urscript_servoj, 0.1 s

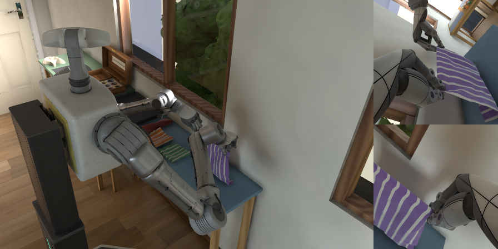R joints 26 35 -41 120 11 -78 48, 617 -153 185, 17 3 -98, 97 17 17, 0, tips 17 44 135, 27 54 136, 8 54 137, -11 47 60. L joints 25 31 -33 115 55 -52 -38, 616 49 184, 44 -28 -85, -9 93 -35, 0, tips 17 -44 134, 27 -55 136, 6 -49 134, -11 -46 60. Torso joints 812. Base. Camera -281 -977 1137, 52 65 -56, 79 -61 3
servoj([0.4527, 0.6054, -0.7087, 2.1031, 0.1884, -1.3700, 0.8428]) # right
rq_move(255) # right
set_thumb([0.017, 0.044, 0.135]) # right
set_index([0.027, 0.054, 0.136]) # right
set_middle([0.008, 0.054, 0.137]) # right
set_ring([-0.011, 0.047, 0.060]) # right
servoj([0.4406, 0.5430, -0.5676, 2.0105, 0.9665, -0.9151, -0.6702]) # left
rq_move(255) # left
set_thumb([0.017, -0.044, 0.134]) # left
set_index([0.027, -0.055, 0.136]) # left
set_middle([0.006, -0.049, 0.134]) # left
set_ring([-0.011, -0.046, 0.060]) # left
set_torso([0.812])
set_base([0.000, 0.000, 0.0000])

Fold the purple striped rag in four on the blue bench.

servoj([0.3946, 0.6060, -0.7256, 2.1303, 0.1411, -1.3530, 0.8524]) # right
set_thumb([0.019, 0.060, 0.130]) # right
set_index([0.024, 0.047, 0.133]) # right
set_middle([0.006, 0.045, 0.133]) # right
servoj([0.3812, 0.5415, -0.5822, 2.0471, 0.9176, -0.9036, -0.6806]) # left
set_thumb([0.018, -0.055, 0.130]) # left
set_index([0.023, -0.045, 0.132]) # left
set_middle([0.006, -0.046, 0.132]) # left
set_base([0.000, 0.000, -0.0003])
